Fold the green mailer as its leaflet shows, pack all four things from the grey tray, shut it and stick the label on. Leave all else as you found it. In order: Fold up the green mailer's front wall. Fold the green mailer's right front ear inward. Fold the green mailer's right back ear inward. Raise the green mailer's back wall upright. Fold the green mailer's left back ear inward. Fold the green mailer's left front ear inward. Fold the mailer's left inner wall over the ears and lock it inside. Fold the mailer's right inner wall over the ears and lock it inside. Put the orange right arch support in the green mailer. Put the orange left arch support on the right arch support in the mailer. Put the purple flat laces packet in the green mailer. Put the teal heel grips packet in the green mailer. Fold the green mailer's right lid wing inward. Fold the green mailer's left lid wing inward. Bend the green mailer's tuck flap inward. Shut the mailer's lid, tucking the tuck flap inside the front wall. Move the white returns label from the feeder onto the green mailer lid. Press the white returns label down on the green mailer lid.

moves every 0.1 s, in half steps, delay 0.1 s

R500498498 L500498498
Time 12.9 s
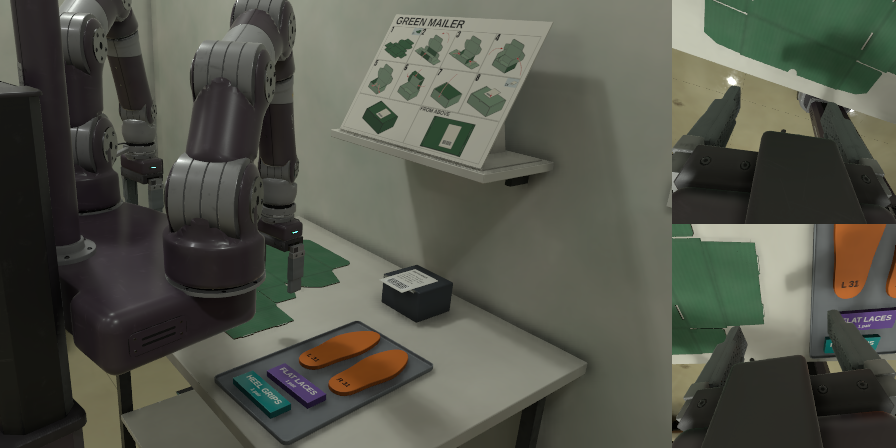C520 R476627514500600500573500432094e472507483 L397614565500600499573500431094e396498527

B499503499
B498510498
L499498496 B496519495
B495529493
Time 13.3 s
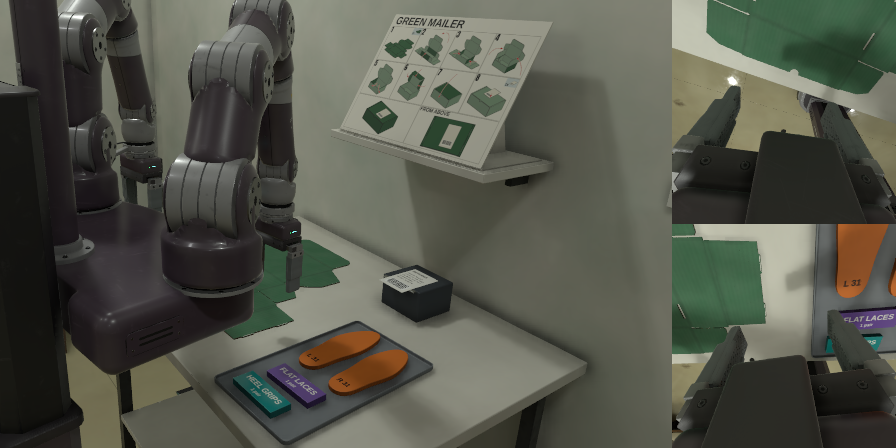C520 R474627514500600500573501431094e470507483 L396614566499600499573500431094e394498528

B493538491
B491546489
B490554487
B489560485
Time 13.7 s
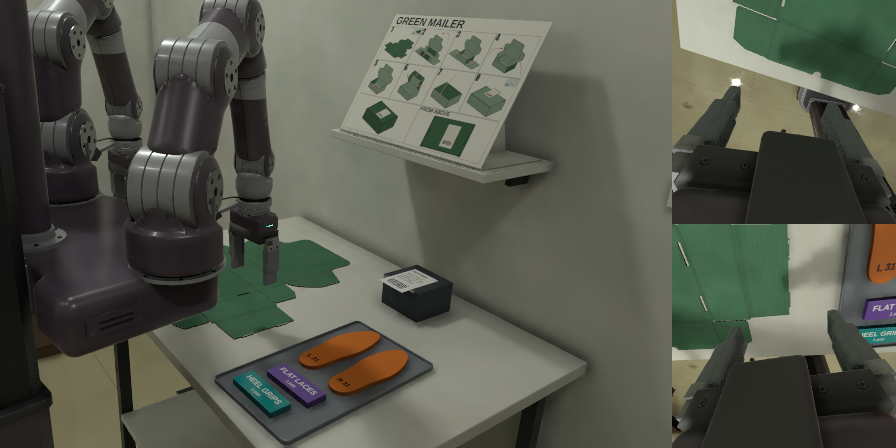C520 R461627522500600500571500429094e458507490 L385614576500600499571500429094e384498536

B488564484
B488567484
B488568484
B488569483
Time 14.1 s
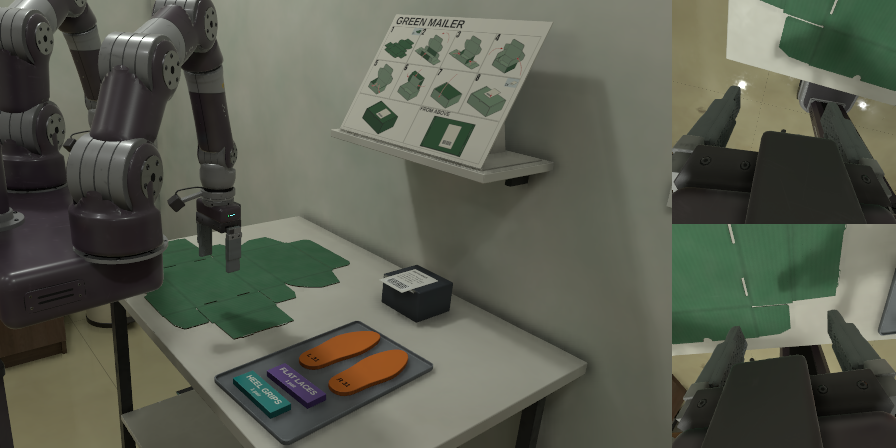C520 R441627536500600500567500426094e438507503 L367614593500600499567500426094e365498553

B488566483
B488563485
B489560486
B490553487
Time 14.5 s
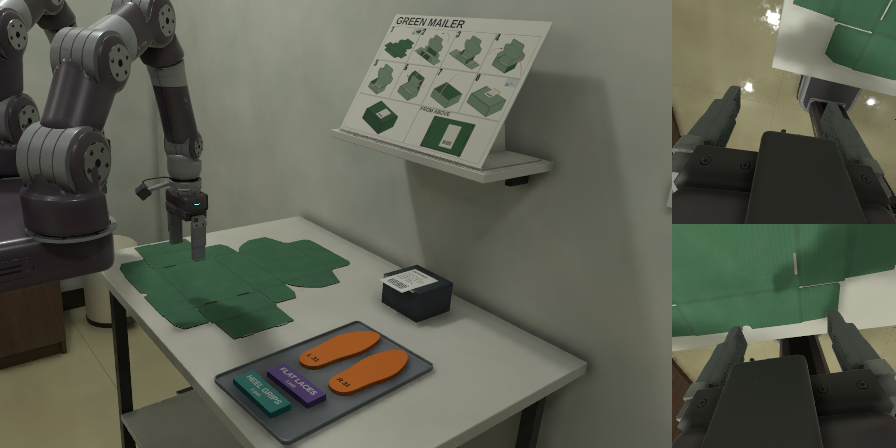C520 R422627550500600500564500423094e416507518 L350614611500600499564499423094e346498571

R503500495 B491547488
B492538490
B494530493
B496520495
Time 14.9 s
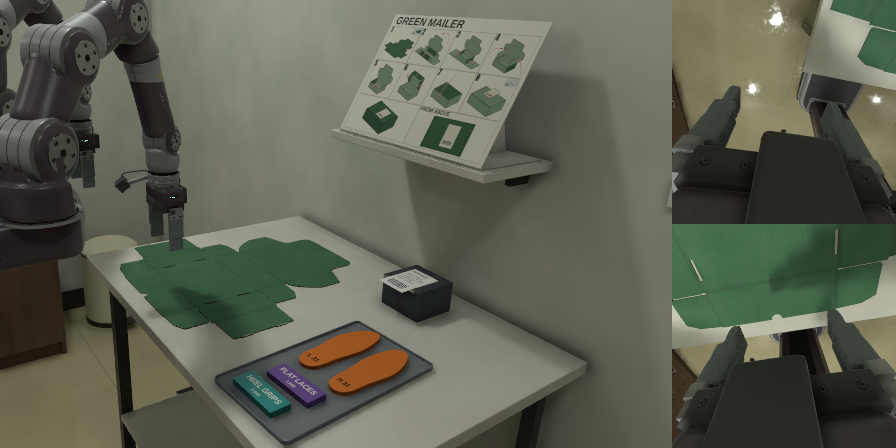C520 R409627560500600500561500421094e402507529 L340614624500600499561499421094e334497585

B498511498
hold
hold
R500498498
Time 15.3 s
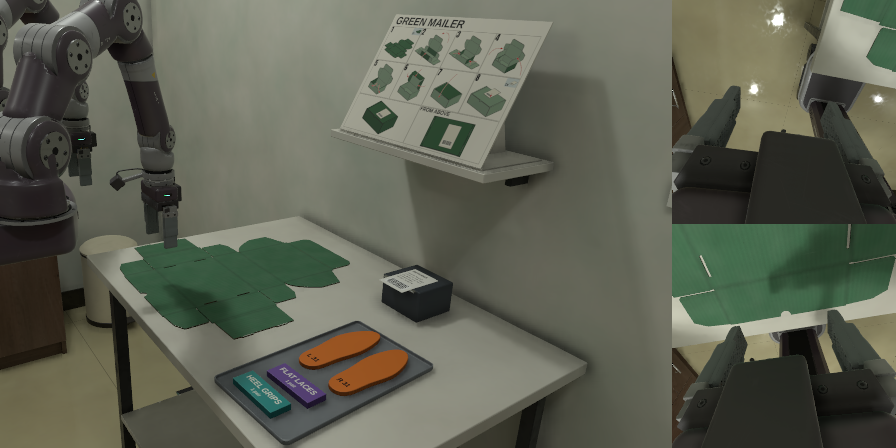C520 R407627563500600500561500420094e398507533 L337614626500600499561499420094e330497589

hold
hold
hold
hold
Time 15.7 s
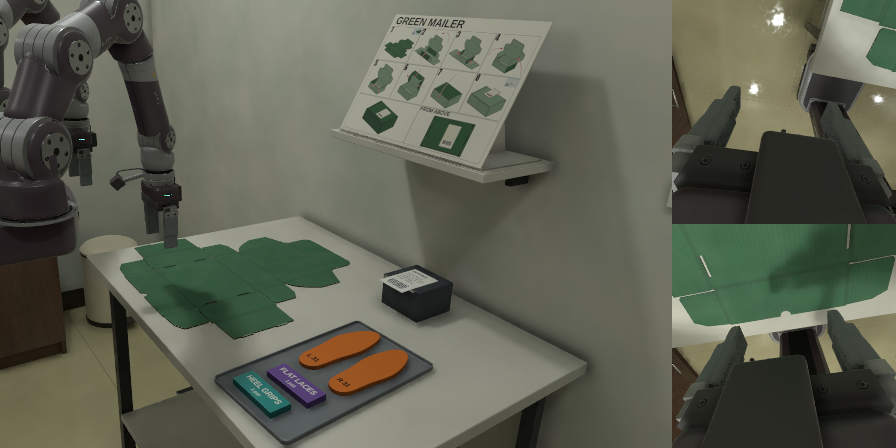C520 R406627563500600500561500420094e397507533 L337614627500600499561499420094e330498589

hold
R502508491500484500500 L537518484
R503516487500470500500 L576538472
R505520487500464500500 L593548466
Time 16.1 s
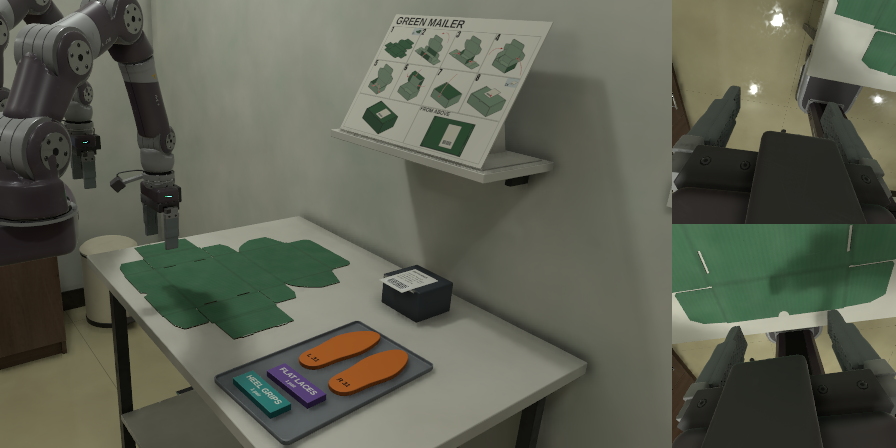C520 R407628562500600500566500425094e398508533 L342617624499600499561500420094e331498589

R505518487502464500500 L595546465
R505518487502462500500 L595548465
R505520485500464500500 L595546465
R503520485500464498500 L594546463
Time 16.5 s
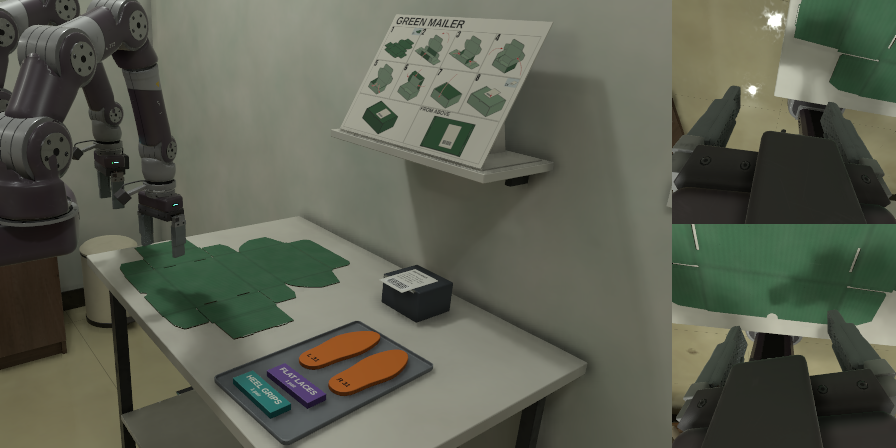C520 R408633560500600501584500446094e399510534 L362628618498600499561500420094e345505592

R503518487500464498500 L595546465
R505518487500462500500 L596548463
R505520485500464500500 L596548463
R505520485500464500500 L597548465501500496500
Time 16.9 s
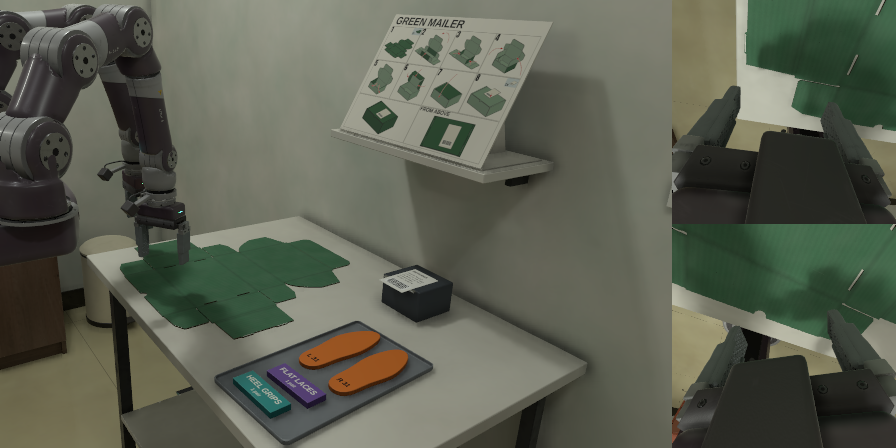C520 R409637557501600500596500470094e401513535 L382638611498600499561501420094e360514591

R505520485502464500500 L595546465
R505518487502464500500 L595546465
R503520487500464498500 L596546463
R503520487500464498500 L597546465500502498500
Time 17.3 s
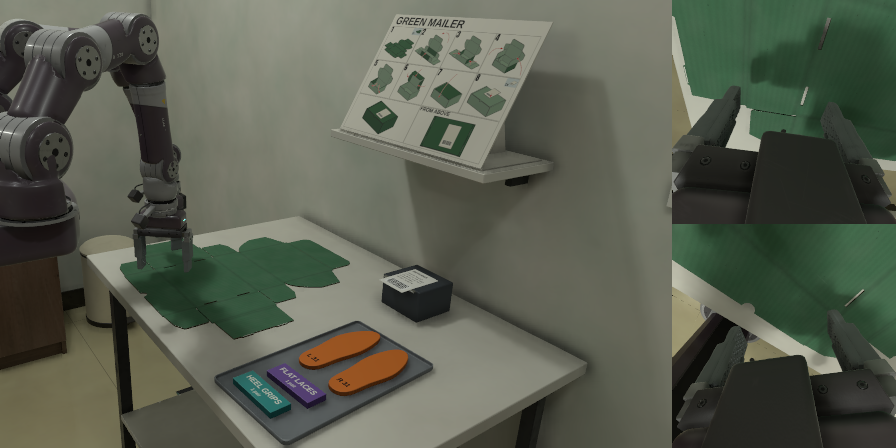C520 R410642554501600501600499497094e403517536 L401648604499600500561501421094e374526588

R503520485500462500500 L591546466
R503520487500464500500 L564540476
R502522491500464498500 L536530486
R499522496502464498500 L515520495
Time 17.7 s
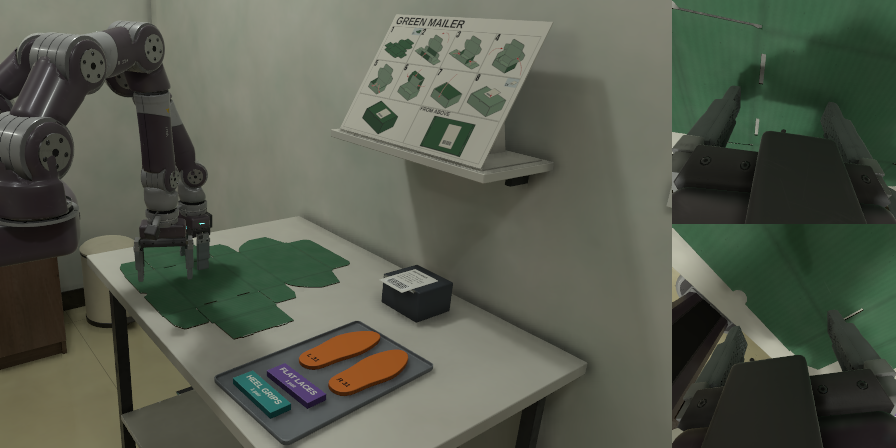C520 R411647552501600501597499524094e405520538 L417658598499600500560501420094e385538583

R496524501502464498500 L503516497
R494530509502464498500 L500514498
R491534516501466496500 L500514498
R490534519501470496500 L500516498
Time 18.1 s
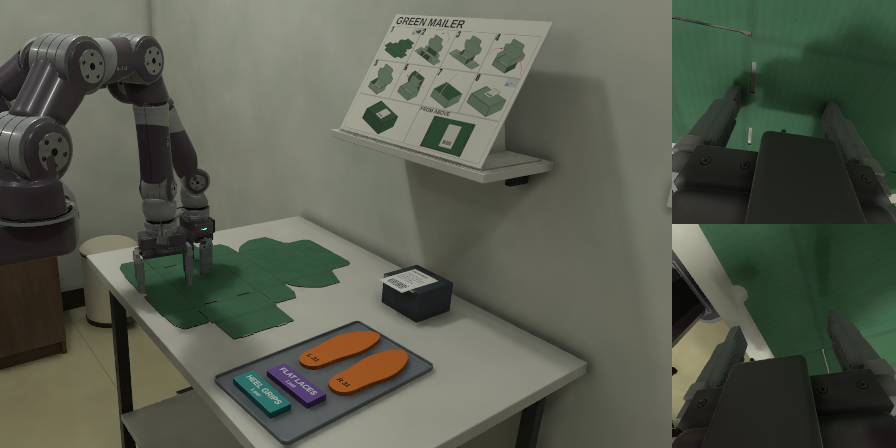C520 R410653553502600502587497549094e405526539 L418660597500600500560500420094e386542583

R493530516502478498500
R498524509502488500500
R500518502
hold
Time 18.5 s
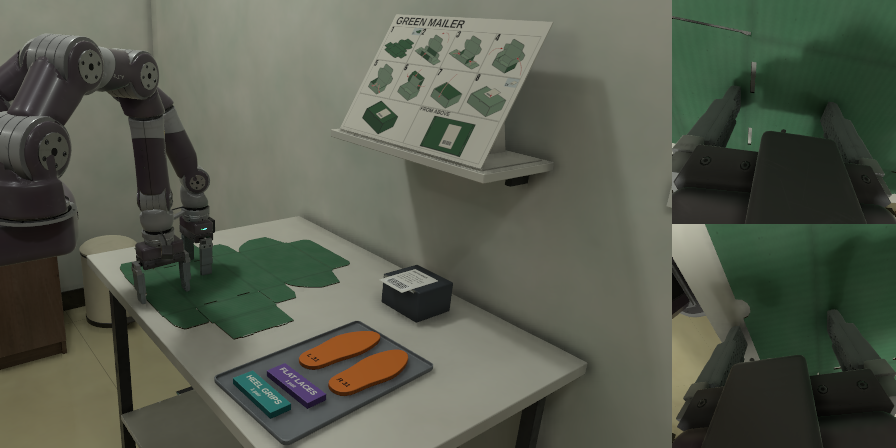C520 R409659556504600503579495560094e402533540 L418660597500600500560500420094e386542583

hold
hold
R505502503 L500520498
R509500506 L500524498
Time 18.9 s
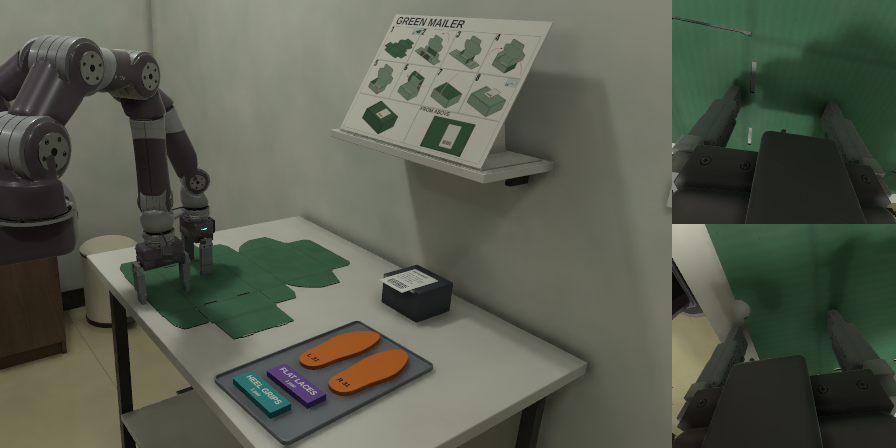C520 R409659556503600503579496561094e403534541 L418660597500600500560500420094e386542583

R514500509 L500526498
R519500512
hold
hold
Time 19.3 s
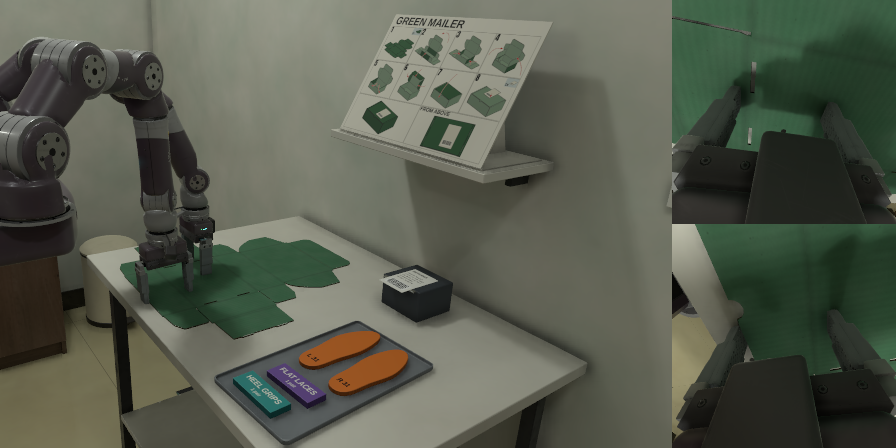C520 R410659556503600503580496560094e404534542 L418660597500600500560500420094e386542583

R508496509
R510492508
R510488510502500498500
R510486510
R511484512503500495500 L498526498
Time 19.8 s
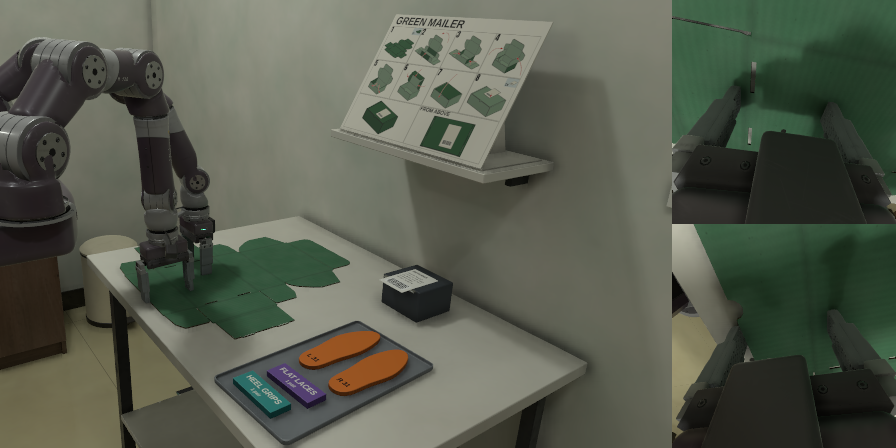C520 R411658556503600503580496560094e404533542 L419660598500600500560500420094e386543583

R511482512505500495500
R511480512507500494500
R511480514507500494500
R512482516505502495500
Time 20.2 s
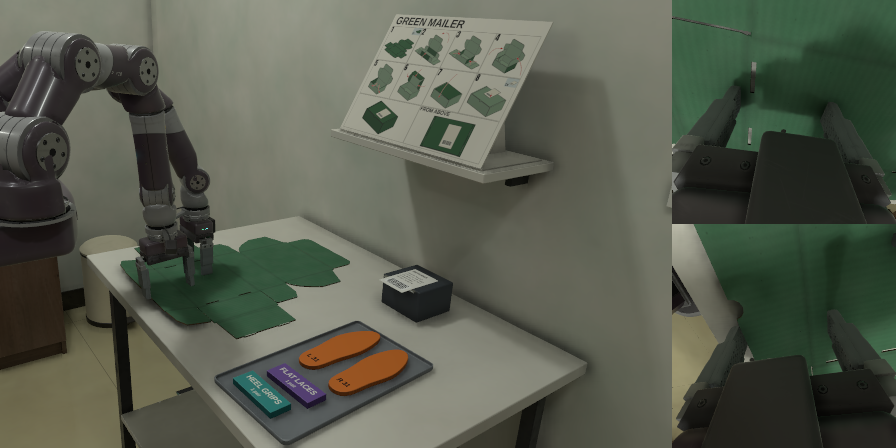C520 R411655557506600504579492560094e402531538 L419660598500600500561500421094e386543583

R514482516505502495500
R514480517507502492500
R514482517
R512488518505502497500
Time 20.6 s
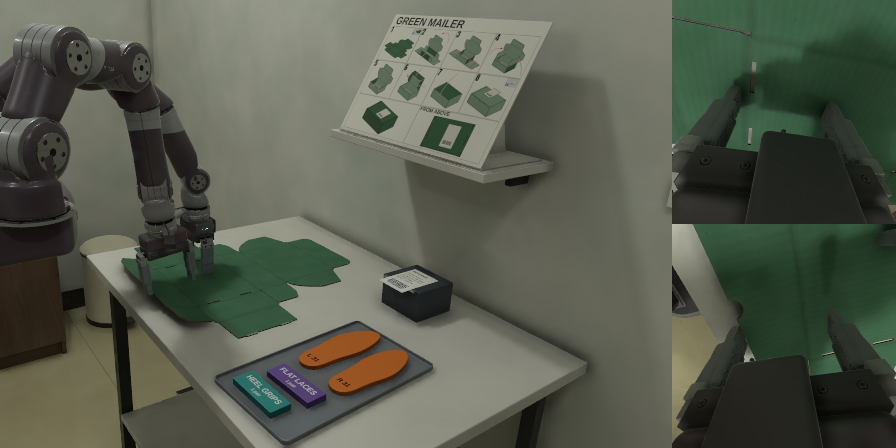C520 R412652557509599506579489560094e400529534 L419660598500600500561500421094e386543583

R507496515
R493506504504502499500
R480516494502502502500
R481532488495502507500
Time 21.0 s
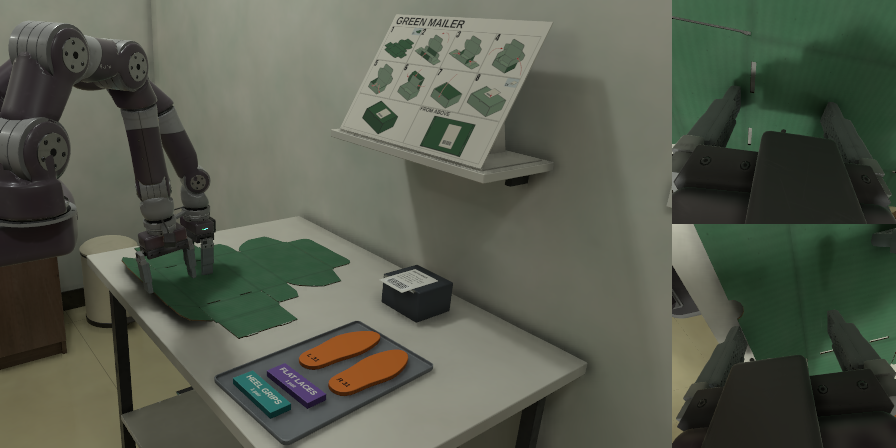C520 R412652557510599508579487560094e399529532 L419660598500600500561500421094e386543583

R491540494492500512500
R498530498494500509500
hold
R502500502
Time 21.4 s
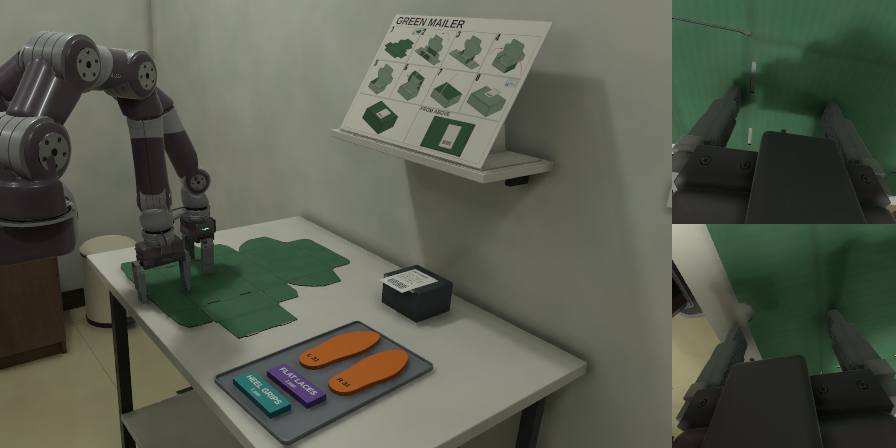C520 R409658556504600504580494560094e402533539 L419660598500600500561500421094e386542583

hold
hold
hold
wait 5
Re500500498
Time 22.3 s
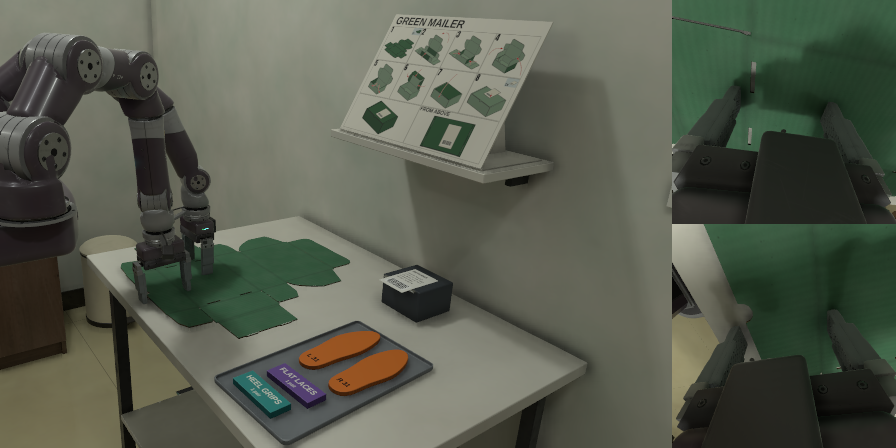C520 R409658556504600504580494560094e402533539 L419660598500600500561500421094e386542583

hold
hold
R514502507498498500500
R523504513498496500500 L495524497
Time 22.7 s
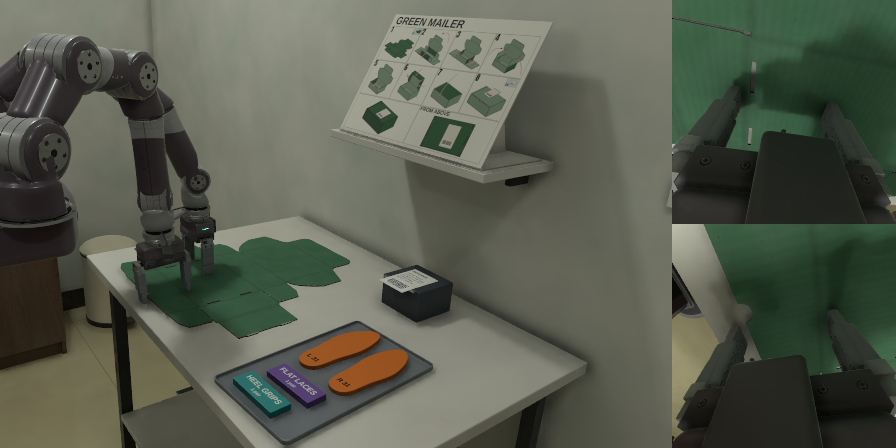C520 R409658556504600504580494560094e402533539 L419660598500600500561500421094e386542583

R519504512
hold
R508494509504500499500
R510488508505500497500
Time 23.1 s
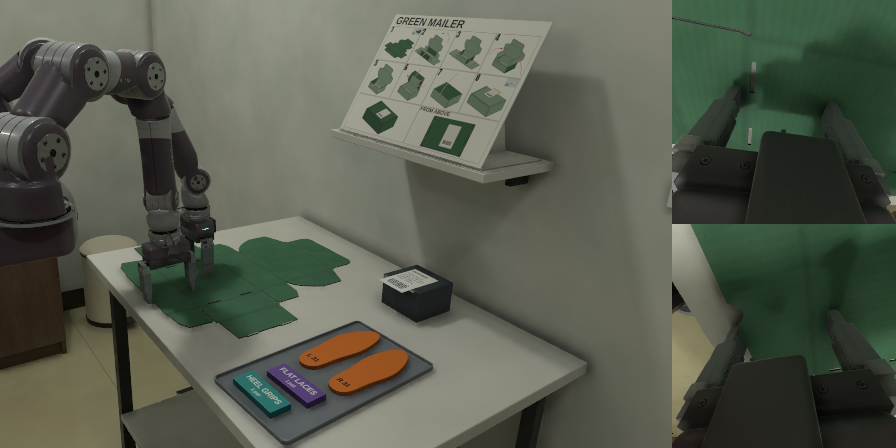C520 R412659557503600503579496562094e405534542 L419660598500600500561500421094e386543583

R510482510507500496500
R510478510507498496500
R513476512510498498500
R515474513510500498500
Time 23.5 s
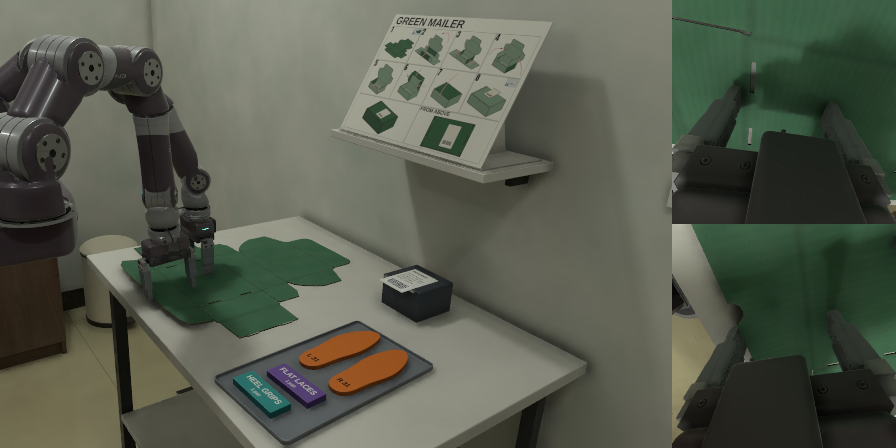C520 R412656557505600506578493562094e404531539 L419660598500600500562500421094e386543583

R516472517510500498500
R516470519510500498500e500478480
R521470520
R523470524506500499500
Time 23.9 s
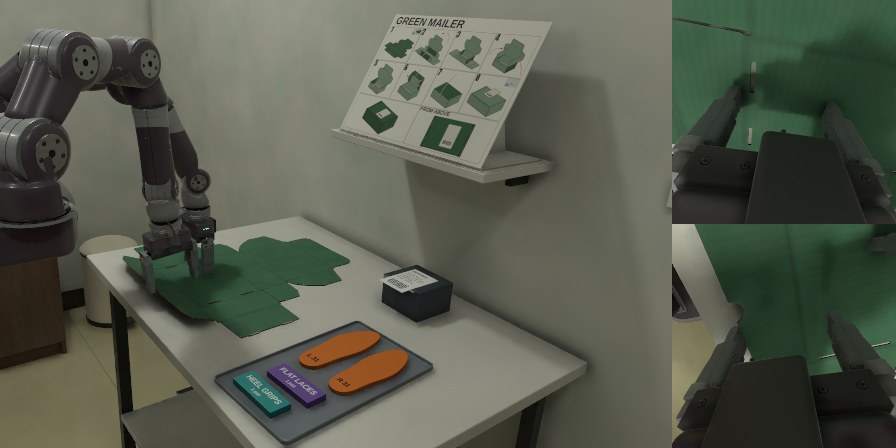C520 R414651558505599511578489561094e404527536 L419660598500600500562500421094e386543583

R532470526502500500500
R543470530498502500500
R554476533496502501500
R563482536494500501500
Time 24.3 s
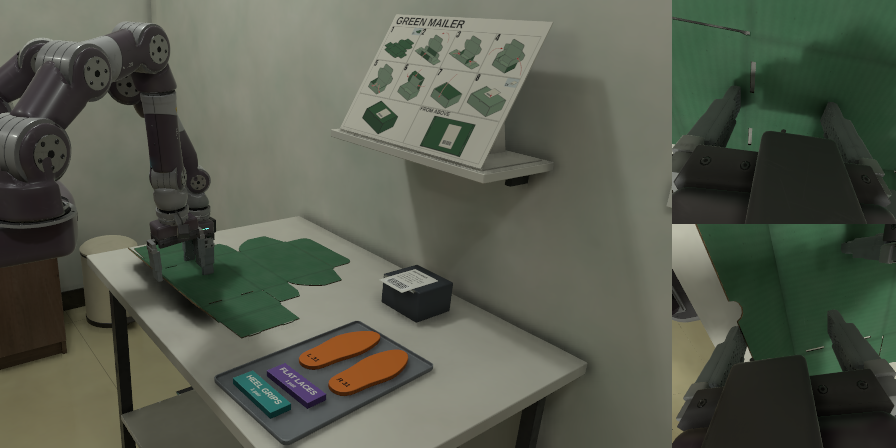C520 R418645561505599511578489561094e409520540 L419660598500600500562500421094e386543583

R568488539
R566494533
R561508526
R556518525501500496500
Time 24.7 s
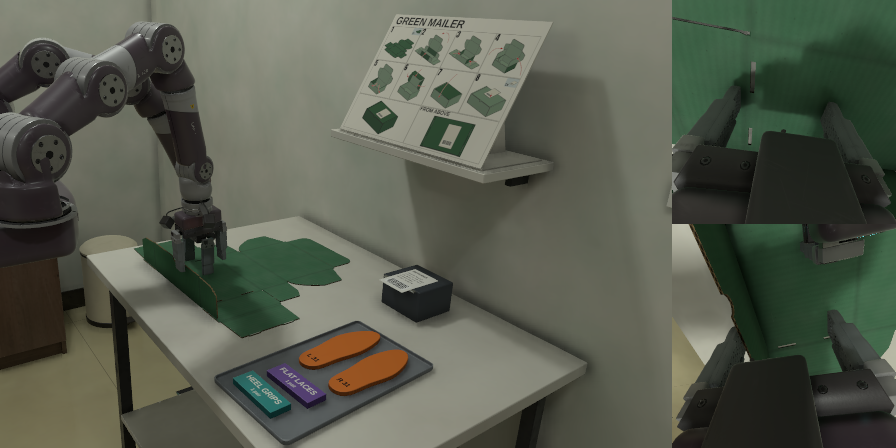C520 R430642567503600508578493562094e415521540 L419660598500600500562500421094e386543583

R553528519
R547534517
R531524510
hold
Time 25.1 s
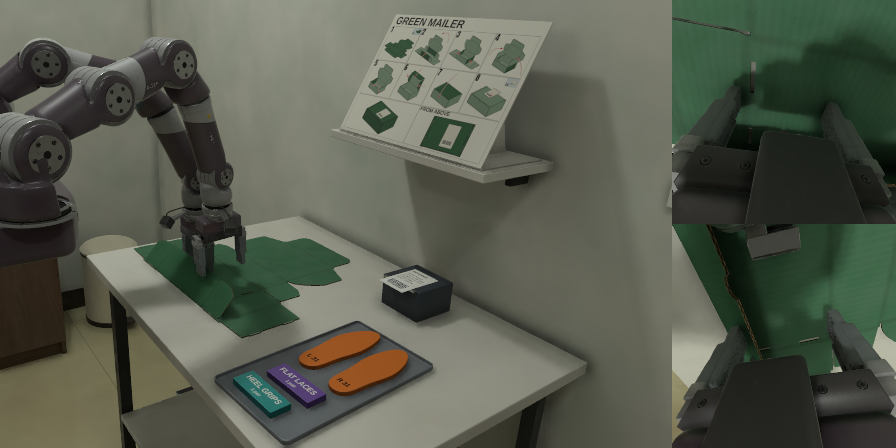C520 R440647571504600508579492561094e421528540 L419660598500600500562500421094e386543583

hold
hold
hold
R507504503
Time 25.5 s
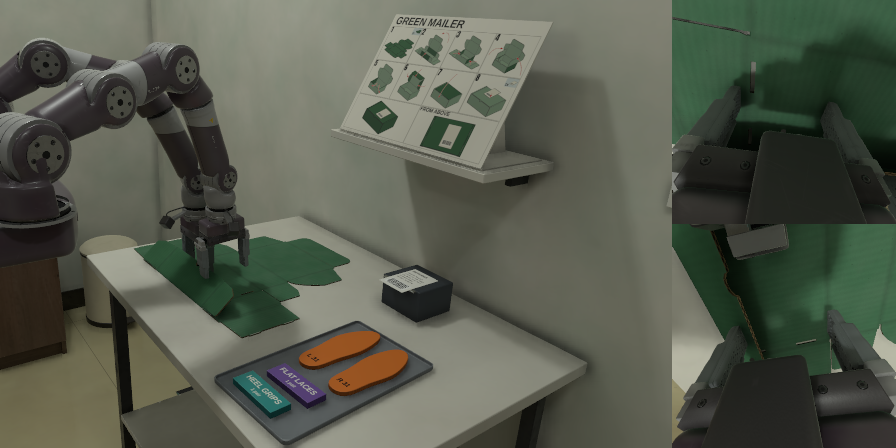C520 R441648571504600507579493561094e422529540 L419660598500600500562500421094e386543583

hold
hold
hold
hold
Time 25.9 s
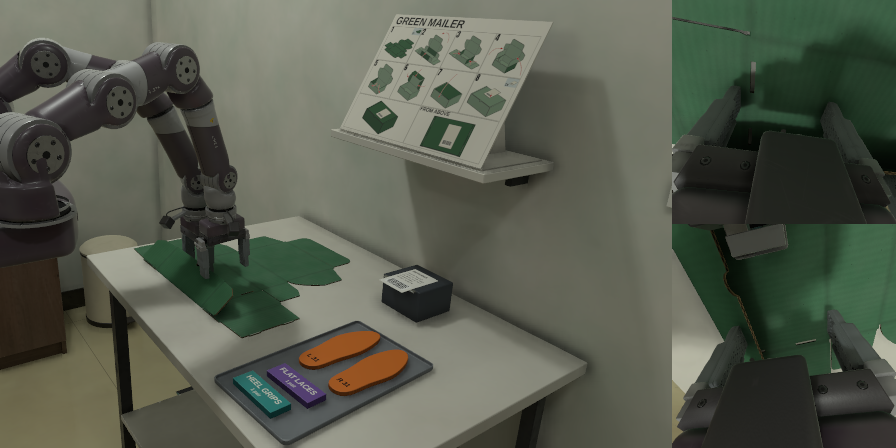C520 R441648571504600507579493561094e422530540 L419660598500600500562500421094e386543583

R492486463498498498500
R477476423494496501500
R479490400493496504500
R490514398493498504500
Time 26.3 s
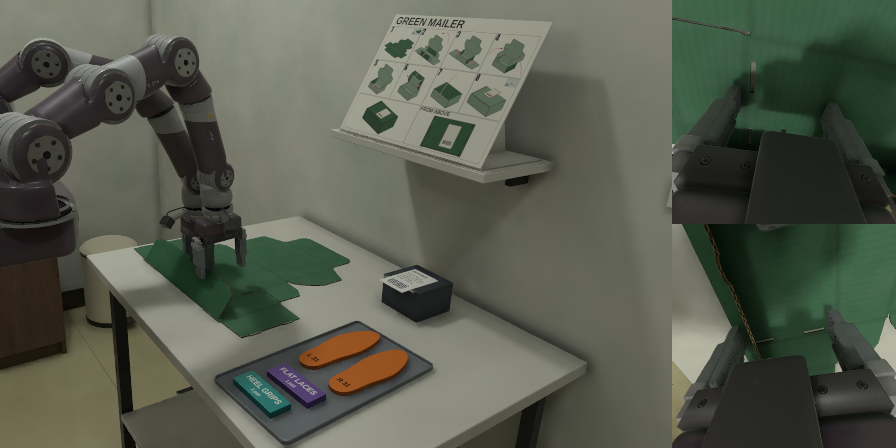C520 R439646564503600506578494562094e422525538 L419660598500600500562500421094e386542583

R503532401493500504500
R516538411493500504500
R535538435
R550532465
